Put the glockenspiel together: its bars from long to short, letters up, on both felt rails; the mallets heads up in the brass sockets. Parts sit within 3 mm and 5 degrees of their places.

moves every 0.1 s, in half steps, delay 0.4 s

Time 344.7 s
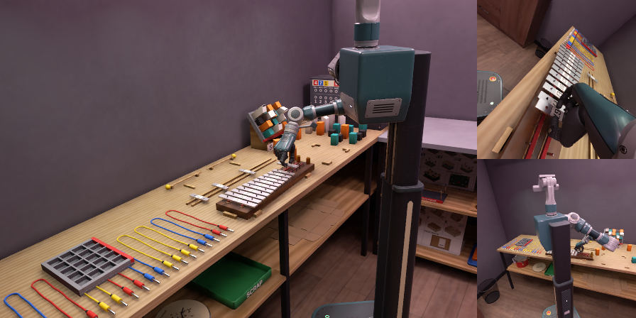C520 R546651637503600498438500421009t518530607i518563608m507545563r490543556l478542551e636587653

R501510498
R501506498
hold
hold
hold
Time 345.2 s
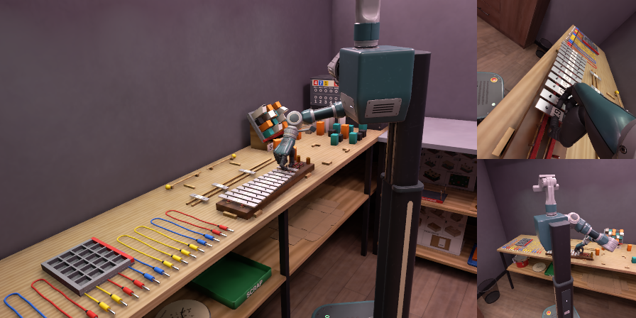C520 R545656637504600497438500422009t518530607i518563608m507545563r490543556l478542551e635589652

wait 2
R500500500t500504498i501496498
Rt500499500i500499500
Ri500501500
Rt500498500i500502500
Rt500498500i500503500
R501498498
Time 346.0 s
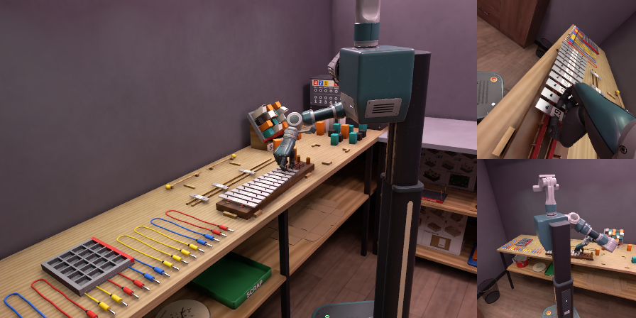C520 R546657637504600497438500422009t518530607i518563608m507545563r490543556l478542551e635589652

hold
Rm500500502r500499501l500499501
Rt499499500i499502500m500499506r500499502
R499492497m500498507r500498506l501498505
R499484496m500500506r500499504l501500504
